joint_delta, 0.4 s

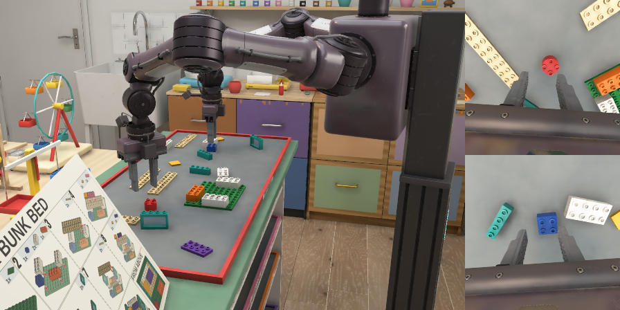R joints 101 21 -122 66 -68 21 -63, 602 -185 60, 0 0 -100, 33 -94 0, 44. L joints 110 50 -123 91 -72 12 -77, 516 314 81, 0 -1 -100, -44 -90 1, 40. Torso joints 687. Base. Camera -184 1219 530, 43 -85 -32, -89 -45 0

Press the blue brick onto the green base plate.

L469495508403499508588500 B500500500
